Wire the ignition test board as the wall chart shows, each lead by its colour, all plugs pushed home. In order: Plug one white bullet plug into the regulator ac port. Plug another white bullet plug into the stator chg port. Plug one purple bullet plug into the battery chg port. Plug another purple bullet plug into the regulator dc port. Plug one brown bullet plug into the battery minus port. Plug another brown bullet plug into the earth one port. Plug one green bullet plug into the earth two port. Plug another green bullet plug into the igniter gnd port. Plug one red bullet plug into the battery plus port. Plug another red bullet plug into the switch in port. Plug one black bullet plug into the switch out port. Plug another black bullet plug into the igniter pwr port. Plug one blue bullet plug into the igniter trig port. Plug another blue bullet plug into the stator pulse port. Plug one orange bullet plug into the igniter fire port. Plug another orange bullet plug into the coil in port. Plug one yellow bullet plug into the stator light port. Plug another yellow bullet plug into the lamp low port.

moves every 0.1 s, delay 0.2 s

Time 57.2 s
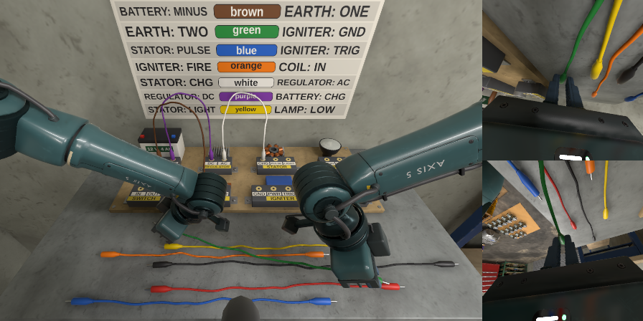C540 R559599294555582486525500597010e597522303 L456616331439576523466500406011e427533310 E500540

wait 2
R499494501501500502500 L501489501502498498500
R498488503502501504500 L502476502503495495500
R497482505503501507500 L503462503505492492500
R496477507504501509500 L504453504507490490500
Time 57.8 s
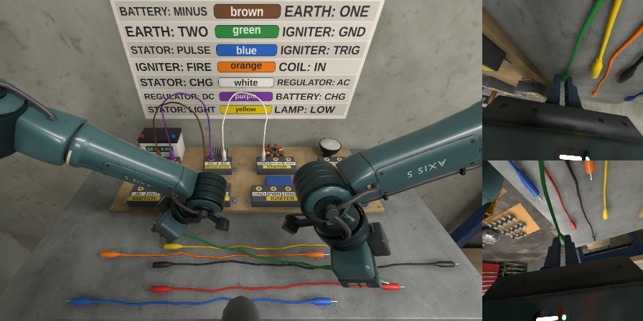C540 R559598294554583486525500597010e597521302 L456615331440577523467502406010e427532310 E500540

R495474508504502510500e518485482 L505448505508489490500
R494474507504502510500e517486482 L505447505508489490500
R494475508504501510500e517489482 L505450505507489489500
R494476509504502510500 L506451505507489489500
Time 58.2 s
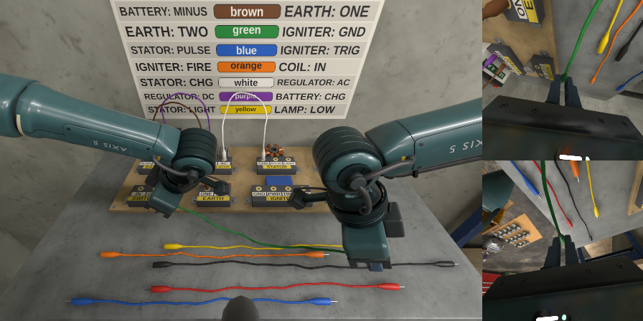C540 R557589297543590490528498596010e605516295 L458595333448582523481515403010e419521305 E500540

R492478512504502511500 L507456506508488489500
R490481514504501511500 L508462506508488489500
R489483516505502511500 L510467507508488489500
R488486517505502510500 L510472507508488489500
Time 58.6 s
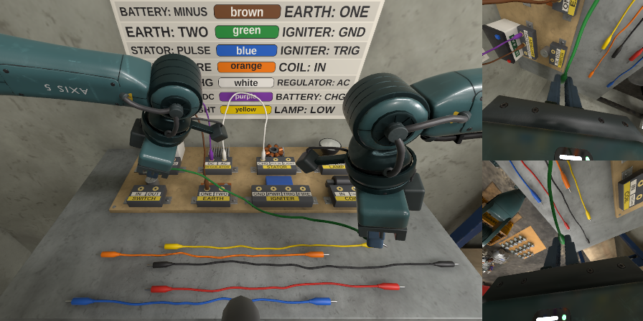C540 R554578301527596495530496595010e612513288 L461574335459588525502528404010e413512299 E500540

R487488519504502510500 L511477507509489489500e498490494
R485489520504502511500 L512481507509489488500e499492495
R485491521505501511500 L513483507508488488500e500494497
R484493522505501511500 L514485507508488488500
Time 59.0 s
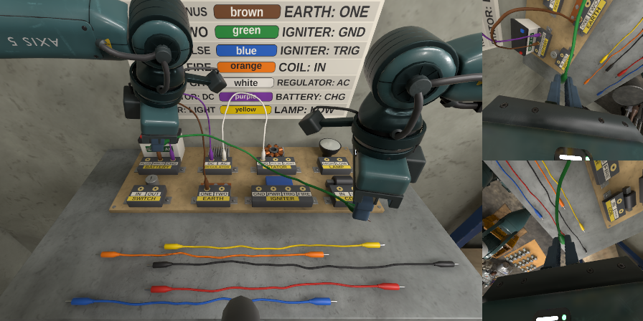C540 R549572308512599501533495594010e614513286 L465561338469590530524538411010e411508296 E500540

R484494522504502511500 L515488508508489489500
R483494523505502511500 L514491508508489489500
R483495524505502511500 L514493507508489488500
R482496525505502511500 L514495507509489488500
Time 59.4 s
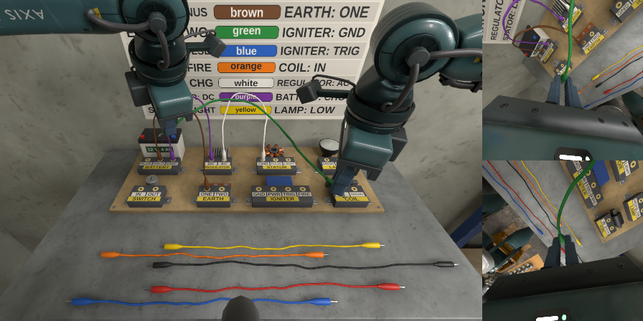C540 R542568318495600507537495593010e615514286 L471554341479591537547542422010e412506295 E500540

R482497525505501511500 L515496508509489488500
R482497525505501511500 L516497508508489488500
R482498524504502511500e497505505 L515498507508488489500
R483499524505502511500e496505505 L514500507508488489500
